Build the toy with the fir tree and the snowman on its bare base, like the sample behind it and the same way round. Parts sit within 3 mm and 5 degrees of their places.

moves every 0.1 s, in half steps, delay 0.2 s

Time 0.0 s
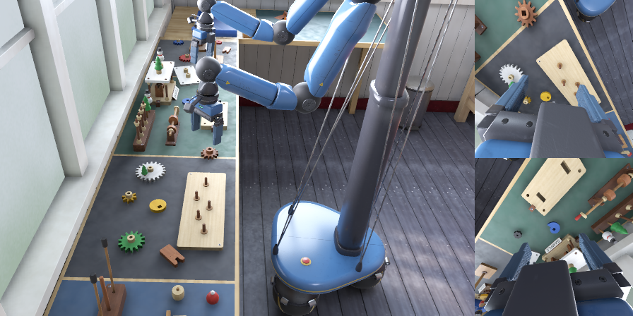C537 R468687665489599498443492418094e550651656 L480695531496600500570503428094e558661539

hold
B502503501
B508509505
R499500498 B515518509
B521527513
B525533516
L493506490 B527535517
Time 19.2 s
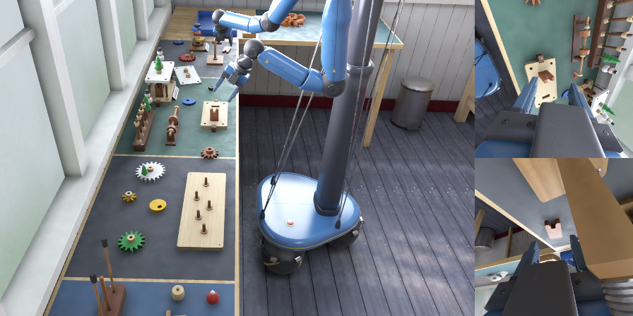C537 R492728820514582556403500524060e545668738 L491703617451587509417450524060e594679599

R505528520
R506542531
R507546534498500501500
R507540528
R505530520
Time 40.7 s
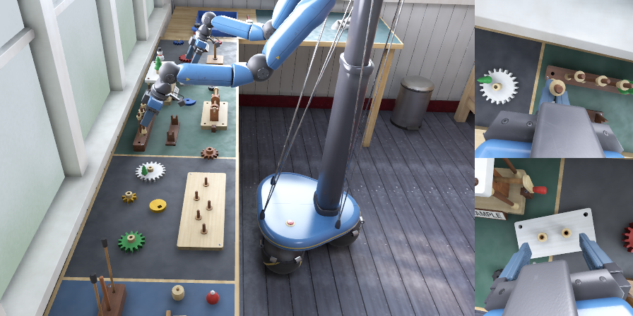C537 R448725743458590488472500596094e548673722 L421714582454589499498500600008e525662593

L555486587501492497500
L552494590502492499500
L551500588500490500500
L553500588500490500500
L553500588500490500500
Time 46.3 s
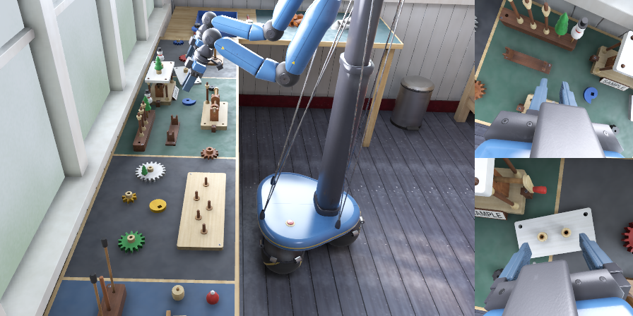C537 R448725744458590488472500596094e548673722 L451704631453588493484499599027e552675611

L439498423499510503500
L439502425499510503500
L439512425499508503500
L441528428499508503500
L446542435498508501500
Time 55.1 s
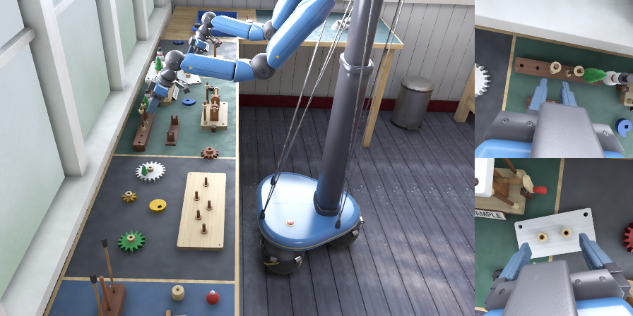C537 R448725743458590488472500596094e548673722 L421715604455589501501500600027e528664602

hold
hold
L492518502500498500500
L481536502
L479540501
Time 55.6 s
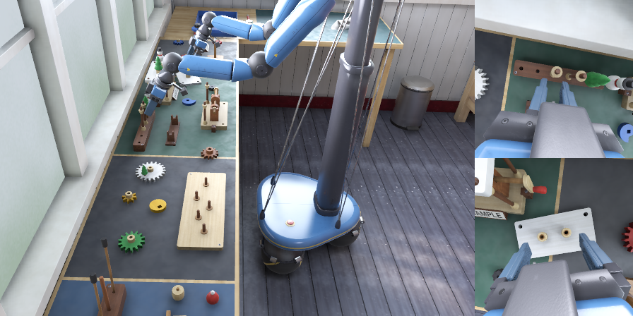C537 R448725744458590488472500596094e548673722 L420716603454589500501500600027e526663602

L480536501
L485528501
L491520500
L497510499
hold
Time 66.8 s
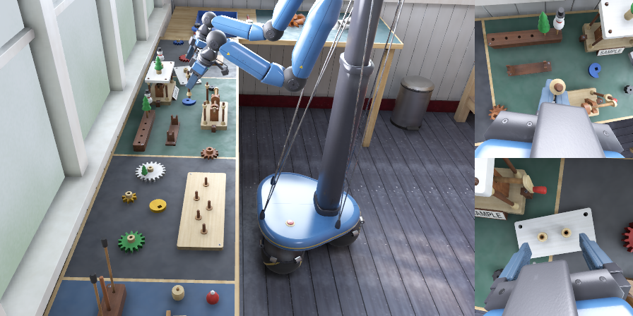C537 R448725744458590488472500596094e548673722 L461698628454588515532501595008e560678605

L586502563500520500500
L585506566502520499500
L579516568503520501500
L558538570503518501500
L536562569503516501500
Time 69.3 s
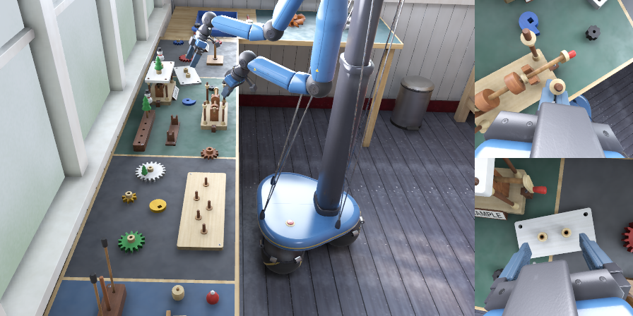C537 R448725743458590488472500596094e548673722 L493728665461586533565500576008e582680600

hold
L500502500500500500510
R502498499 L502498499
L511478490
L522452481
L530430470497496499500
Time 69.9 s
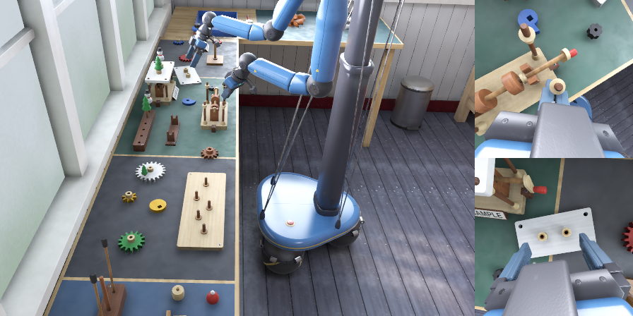C537 R448725743458590488472500596094e548673722 L494729665461586533565500576013e582680600

L532418460495492498524
L518418445493488499500
L499424429493484499500
L489436417491480500500
L486450407489478501500
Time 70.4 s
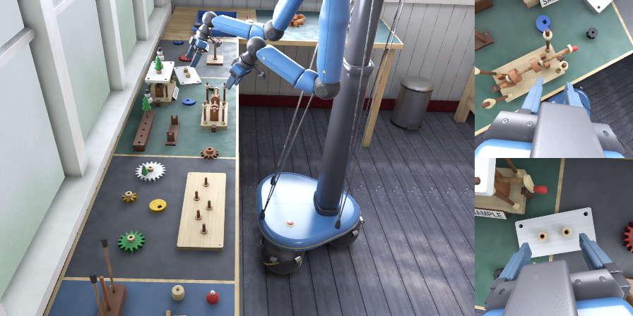C537 R448725743458590488472500596094e548673722 L500709653459587527559502581042e588679596

L485470399489478501500
L484486392490478503500
L485494390490478503500
L484498388490478503500
L485502390490478503500
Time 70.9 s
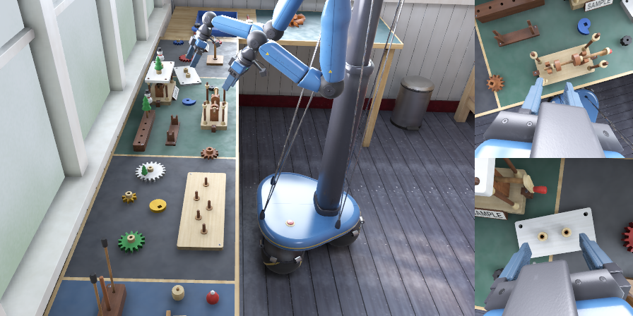C537 R448725743458590488472500596094e548673722 L496699626455588511542510590042e592679597

L485504390491480504500
L484510392491482504500
L486516396493482503500
R500500500 L488516415495486503500
L491512440495492503500
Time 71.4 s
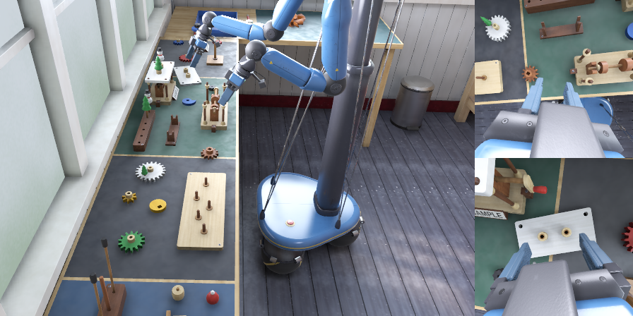C537 R448725743458590488472500596094e548673722 L492701597451587496524518595042e595678602

L496506469
L499502489498498501500
hold
hold
hold
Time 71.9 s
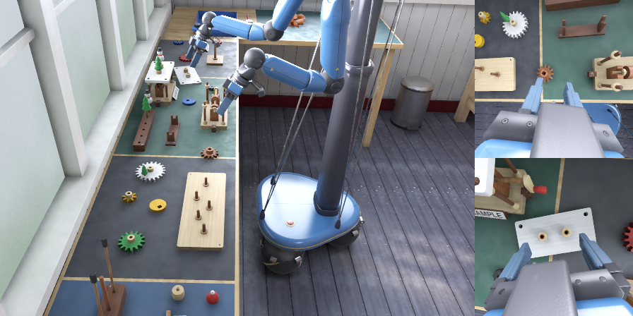C537 R448725743458590488472500596094e548673722 L490703586450586492519520596042e594679605

hold
R489520496
R480542494499498498500
R477550493
R479546492
R481536493
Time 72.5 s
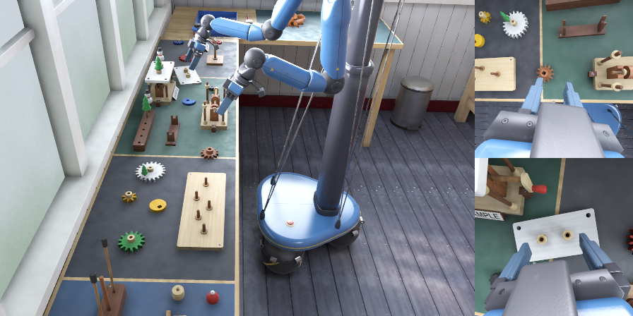C537 R446730743458590487471500596094e545672723 L491703586450586491519520596042e594679605

R489524496
R495510498
hold
hold
R503500501500500500460
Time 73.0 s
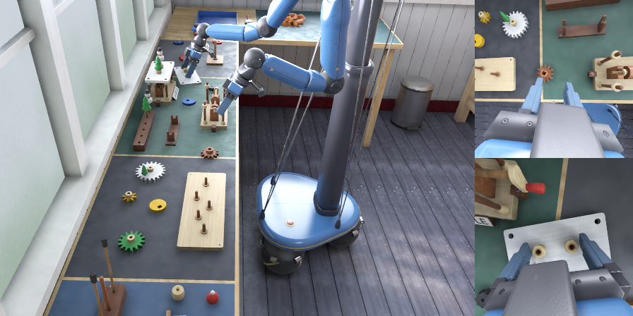C537 R442739741459590487471500596094e540669724 L490703586451586491519520596042e594679605

R500500500500500500460
R500500500500500500460
R500500500500500500460
R502500499500500500490
R500500500500500500490
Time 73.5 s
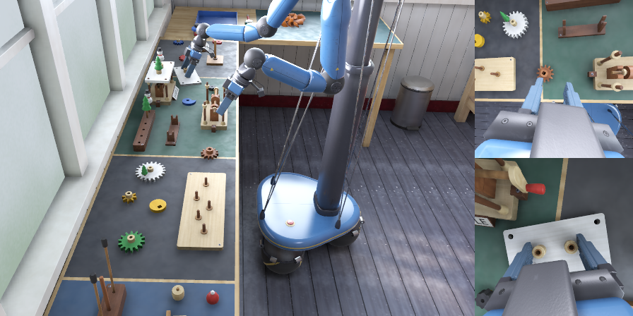C537 R442739741459590487471500596084e540669724 L490703586451586491519520596042e594679605

R500500500500500500490
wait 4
R503474501499502503500
R510450502
R539444508496504506500
R565444511494508510500
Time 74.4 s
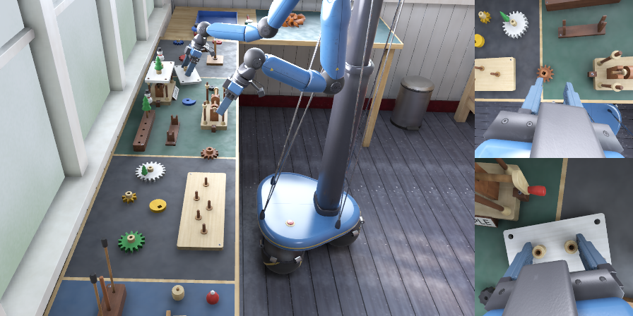C537 R442735742457590487472500596083e541670723 L490703586451586491519520596042e594679605

R566432499493508512500
R553416486493508512500
R542410476493508512500
R534408468492506515500
R532408465490506516500
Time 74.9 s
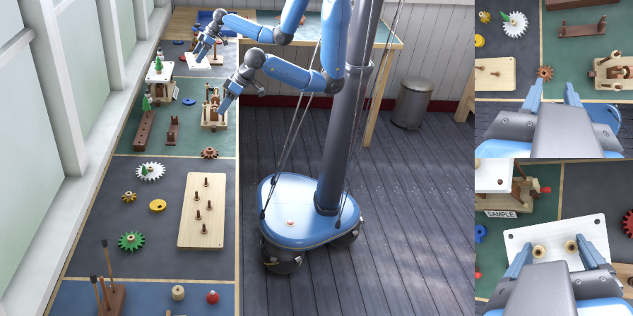C537 R457716741448584486479503598083e559677719 L491703586450586491519520596042e594679605

R533408462490508516500
R534416450491510513500
R536426436492510511500
R535442425492512511500
R533456416493514508500
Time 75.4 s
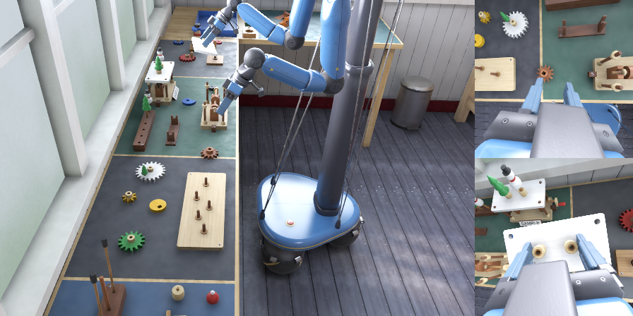C537 R466692729436575484486509599083e571679713 L490703586451586491519520596042e594679605

R530472410493516503500
R528484407494516501500
R525494404496516500500
R521498401496514497500
R517500401498510492500
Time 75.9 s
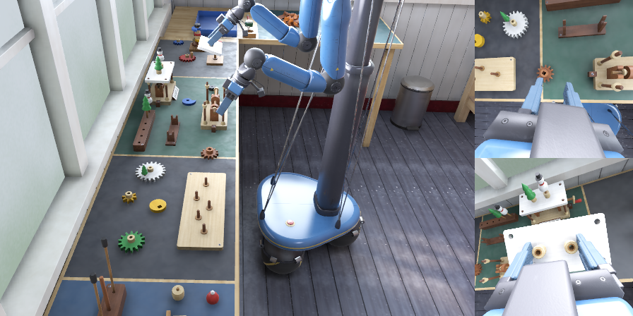C537 R475683705431572490501514599083e585680709 L490703586451586491519520596042e594679605

R514500400501506488500
R511502397503502488500
R508504396506496484500
R507504399507492483500
R507508399507490483500
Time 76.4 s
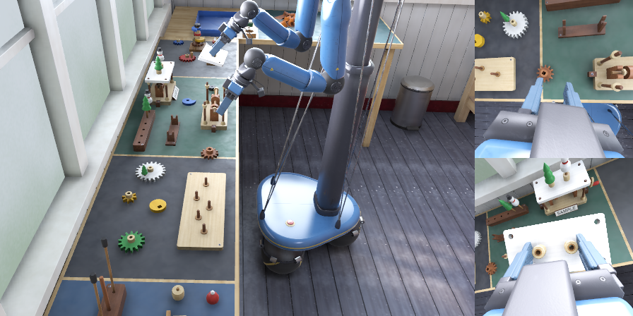C537 R479683677437578496509512599083e579680709 L490703586451586491519520596042e594679605

R505526404507490481500
R504544412507490483500
R504560420506492486500
R502570435505496487500
R500564462504496489500
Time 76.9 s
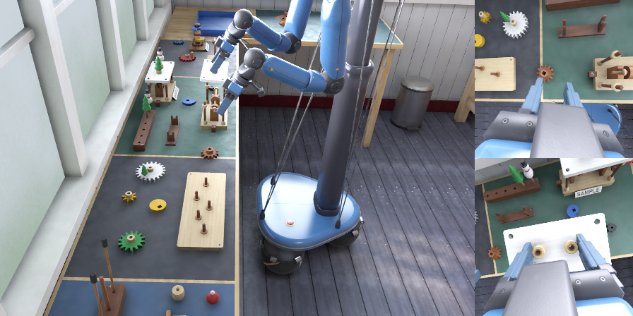C537 R481691651451587499502503600083e565678697 L490703586451586491519520596042e594679605

R500550487
R499528498
R501508502500500500500
hold
hold
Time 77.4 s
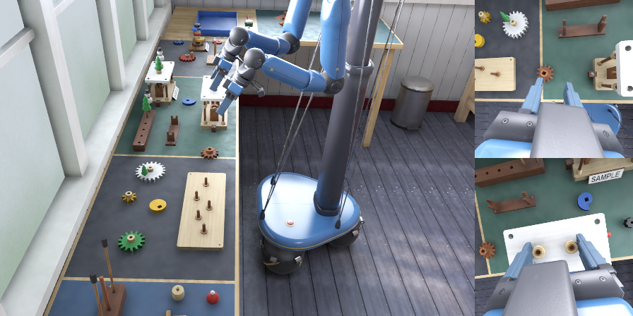C537 R481704643456590500500500600083e563677694 L490703586451586491519520596042e594679605

R501504502
R501512502
R501512502
R501508502
R501506502
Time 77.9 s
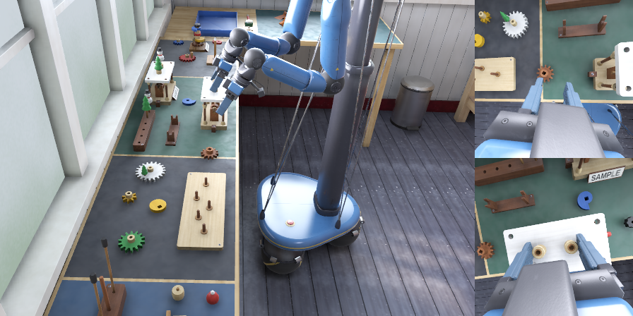C537 R481706643456590500500500600083e563677694 L490703586451586491519520596042e594679605

R500506500
hold
R500500500
hold
hold
hold
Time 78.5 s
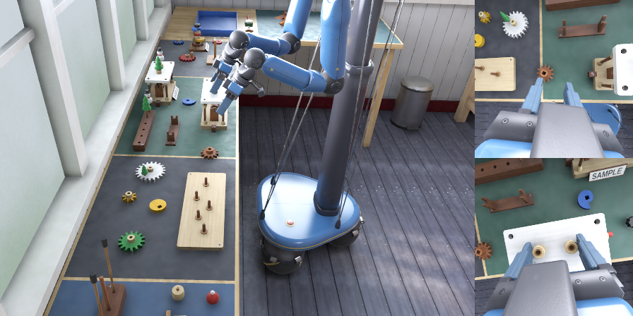C537 R481708644456590500500500600083e564677695 L490703586451586491519520596042e594679605

hold
hold
R501498502
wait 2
R502498499500502500500
hold
R500504500
R500512500
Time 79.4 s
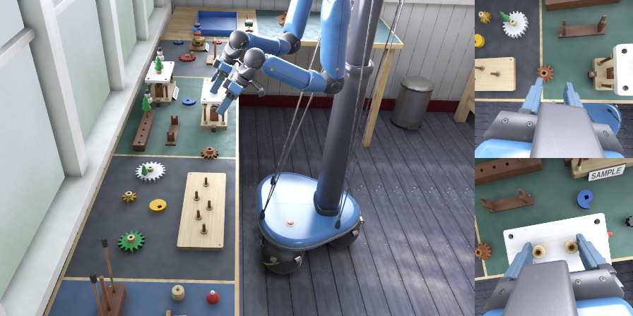C537 R481708644456590500501500600083e564677695 L490703586451586491519520596042e594679605

R500514500
R500512500
hold
hold
hold
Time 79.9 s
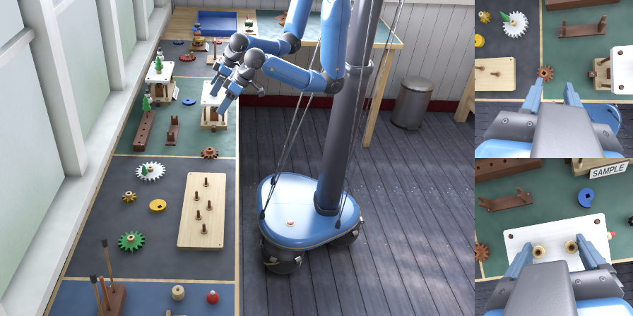C537 R481711644456590500501500600083e564677695 L490703586451586491519520596042e594679605

R500500500500500500511 L480500514502502499500
R503496501 L457500530502504499500
R512474501 L436500542504506500500
R523450502 L424502550506508499500
R528434517496508500500 L420502554506510499500
R524428535489516501500 L420500556507512501500
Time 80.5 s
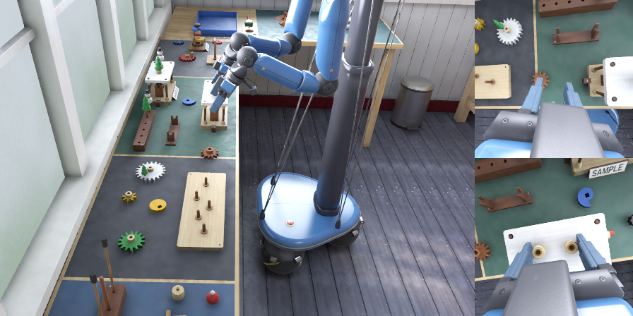C537 R482708644456590500501500600085e565677695 L482703592451587494522519596042e586680603

R505446566486520502500 L420498556509514500500
R486470591486522502500 L420500556509514500500
R478488602484526503500 L420500556509514500500
R477496604484526503500 L419500557509514500500
R479502603484526503500 L420500556510512502500
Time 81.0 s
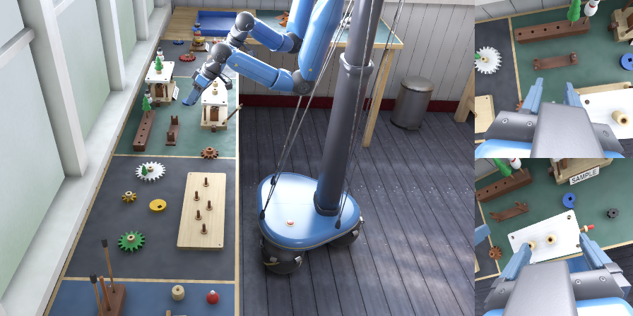C537 R485694657455589498515510598094e568679701 L459704607451587506533512594042e564678602

R479508599484526503500 L420500554510512502500
R481524594485524501500 L421500553509512500500
R482538586486520502500 L421500553507512501500
R486538569490516503500 L421500553508512503500
R492532548494510501500 L424500550506510504500
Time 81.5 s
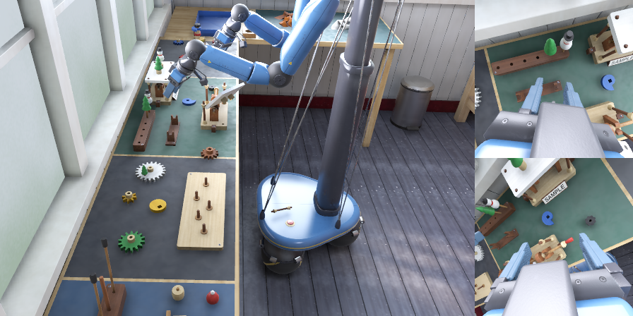C537 R479696685452588494538526589094e576680708 L437704622453586519544504590042e542672605

R495516522 L441500539505506502500
R498506505 L459498526
L481498511
R502498499 L496498502501502502500
hold
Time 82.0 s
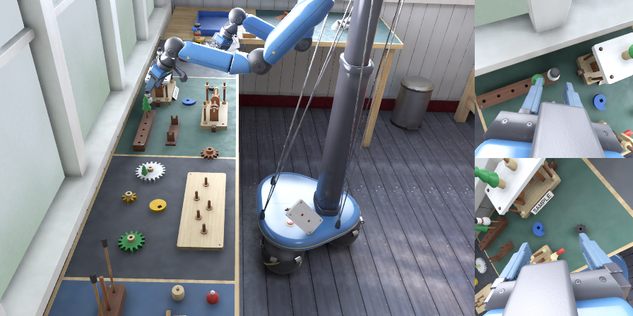C537 R476703696451587493544532584094e580680710 L419704635454584527550500586042e525662609

L500500500500500500500
L500500500
hold
hold
hold
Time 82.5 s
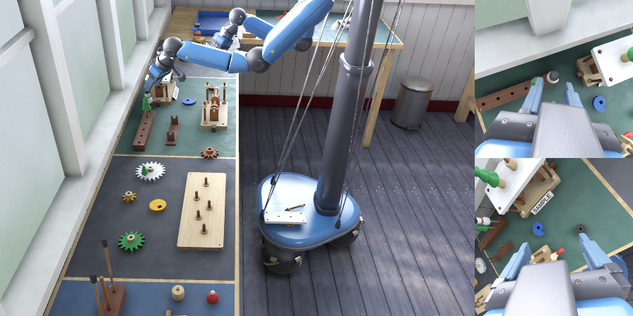C537 R476702696451587493544532584094e580680710 L418704635453584528551500586042e525661609

hold
hold
L490518507
L480536514
L478540515
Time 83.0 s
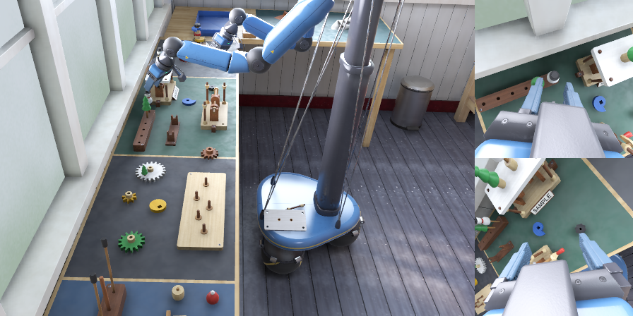C537 R476702696451587493544532584094e580680710 L418705635453584528551500586042e525661609

L479538512
L483530510
L488520508
L495510503
hold
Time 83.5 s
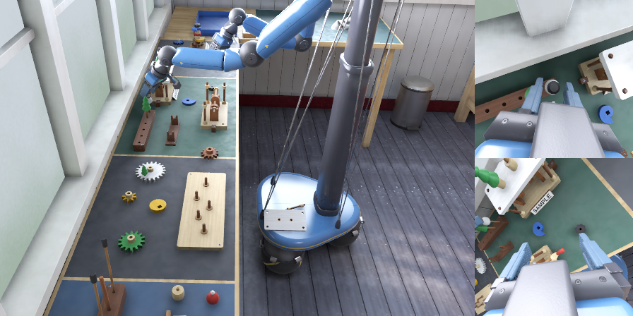C537 R476703696451587493544532584094e580680710 L412715639454584528551500586042e519656611

hold
L502500499500500500479
hold
hold
L500498500
hold
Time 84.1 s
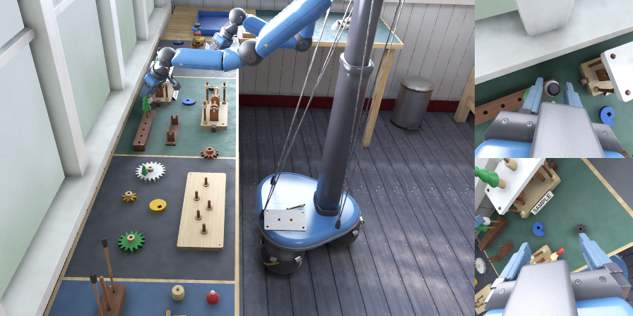C537 R476703696451587493544532584094e580680710 L412716639453584528551500586035e518655611

hold
hold
hold
hold
hold
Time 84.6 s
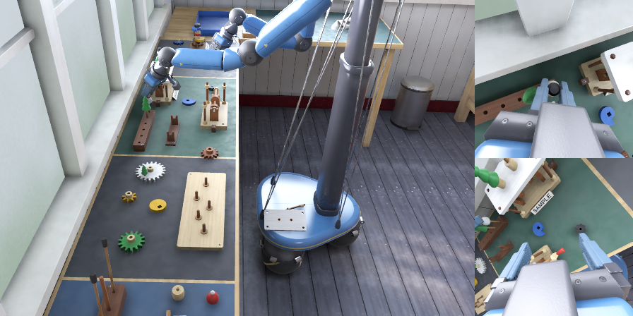C537 R476702696451587493544532584094e580680710 L412716639453584528551500586023e518655611

hold
L500478500
L500456500
L503438501
L510432502
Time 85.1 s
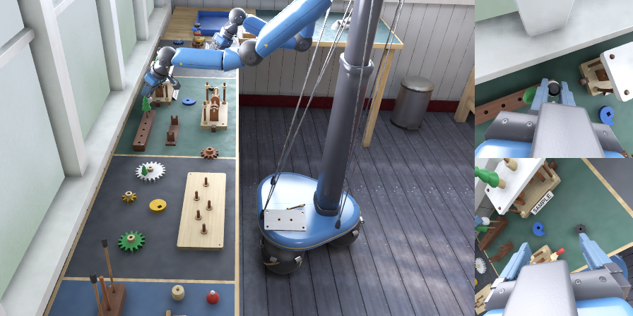C537 R476703696451587493544532584094e580680710 L412714639453584528551500586023e518655611

L537436507
L566448513
L583458516
L590464517
L591468518
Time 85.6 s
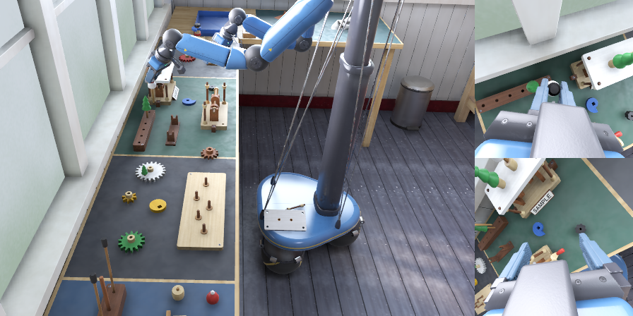C537 R476703696451587493544532584094e580680710 L419697640453584528551500586023e525661611

L589468519
L591468518
L591468518
L591468518
L591468518
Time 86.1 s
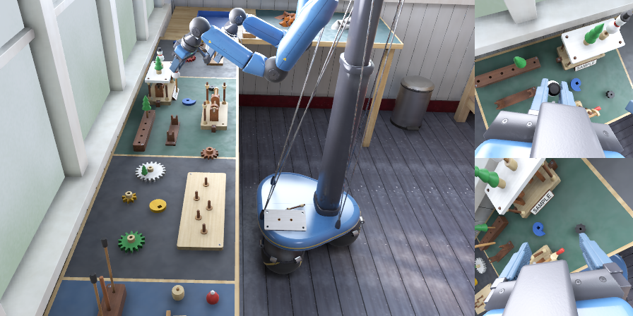C537 R476703696451587493544532584094e580680710 L444687645453584528551500586023e543672611

L591468518
L591468518
L588470518
L581474517
L554500512
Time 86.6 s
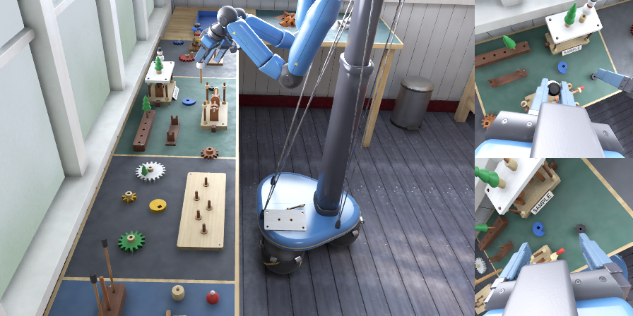C537 R476702696451587493544532584094e580680710 L470678649453584528551500586023e557677610

L523526507
L505524502
hold
hold
hold
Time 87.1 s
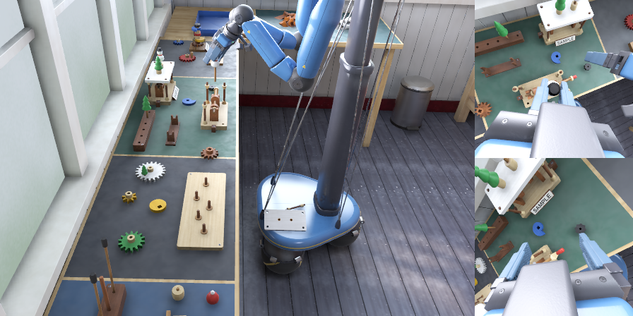C537 R476702696451587493544532584094e580680710 L482679652453584528551500586023e566679608

L476508496
L451518490
L427524486
L413528484
L407530482
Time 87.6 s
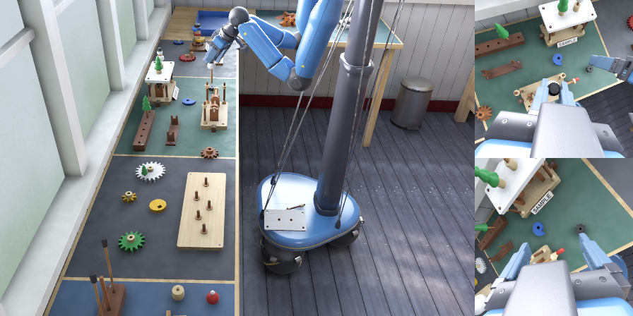C537 R477702696451587493544532584094e580680710 L476681651453584528551500586023e563678609

L407530482
L407530482498498501500
L407530482
L407530482
L406530481
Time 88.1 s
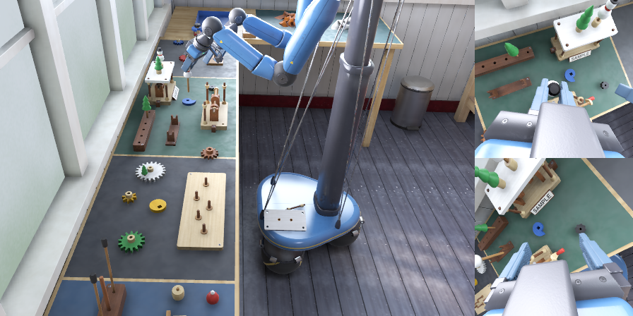C537 R476703696451587493544532584094e580680710 L451689646454584527550500586023e548674611

L406530481
L407530482
L409530482
L415530485
L442532490
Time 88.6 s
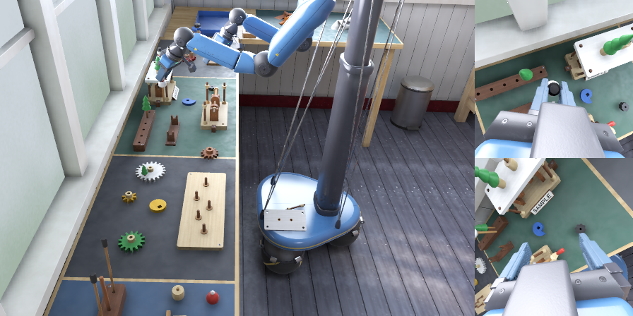C537 R476703696451587493544532584094e580680710 L425698641454584527550500586023e529664611

L473532495
L492520497
hold
hold
hold
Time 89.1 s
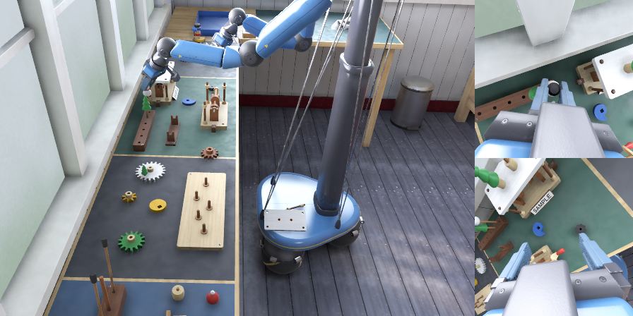C537 R476703696451587493544532584094e580680710 L412707638454584527550500586023e518656611

L499506503
L499512503
L501512502
L500510500
L502512499
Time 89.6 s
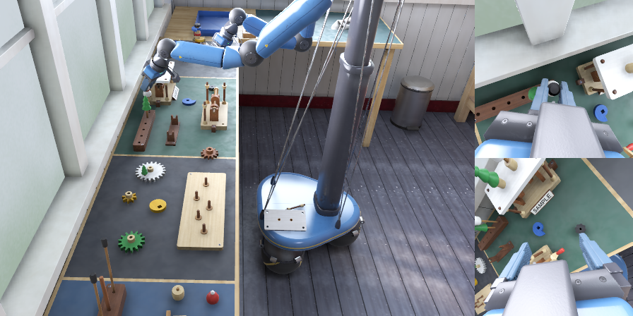C537 R476703696451587493544532584094e580680710 L412708639453584527550500587023e518656611

L500512500
L500510500
hold
hold
hold
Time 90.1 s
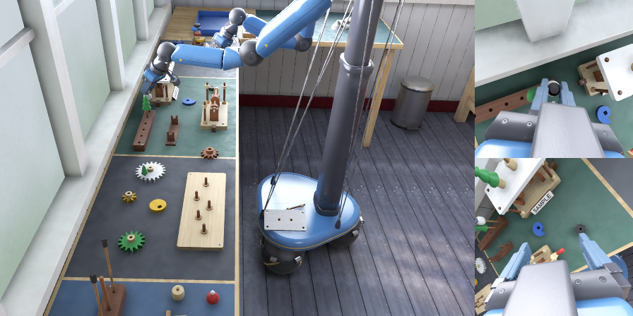C537 R476702696451587493544532584094e580680710 L412711639453584527550500587023e518655611

L502506499
L502516499
L500520500
L500516500
L500508500
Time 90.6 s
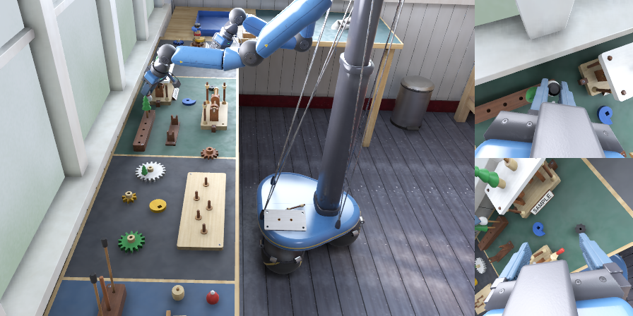C537 R476702696451587493544532584094e580680710 L412714639453584527550500586023e518655611

hold
hold
L500498500500500500515
hold
hold
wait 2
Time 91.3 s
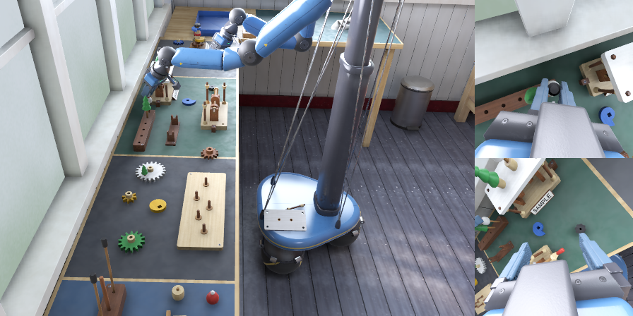C537 R476702696451587493544532584094e580680710 L412716639453584527550500586023e517655611

hold
hold
hold
hold
hold
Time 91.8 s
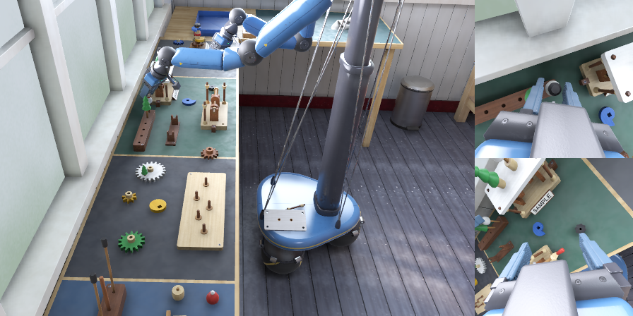C537 R476702696451587493544532584094e580680710 L412715639453584527550500586038e517655611

R505500502 L504496498
R523506507502498499500 L514476493
R546514513505496496500 L528454484
R571520519506496495500 L545440474500496500500
R589524524506494495500 L560438462500490500500
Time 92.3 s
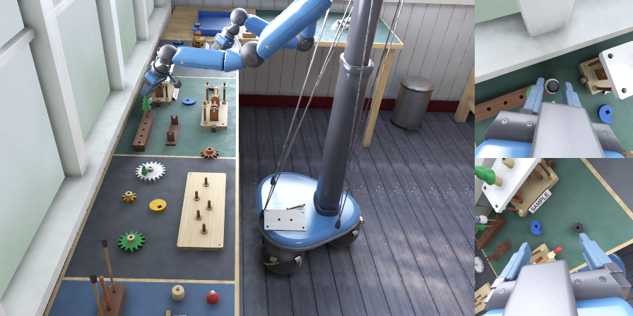C537 R480704697451587494544530585094e582680710 L414712638453584527550500586038e519657611

R594532524507494492500 L574460451499482498500
R590540521507494488500 L584486444499472498500
R586550517506494484500 L588500438501468497500
R584556513504494480500 L588504438500466496500
R580564510503496479500 L588504438498466496500
